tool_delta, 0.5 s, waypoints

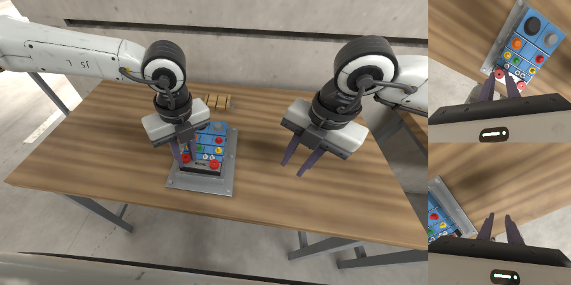R 200 378 227, 0 100 0, 73 0 -68, 32. L -75 396 259, 0 100 0, 86 0 51, 27. Base. Head 5 52. Camera 490, 0 78 62, 100 0 0

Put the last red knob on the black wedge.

R500500500 L501499507500500513490 B500500500
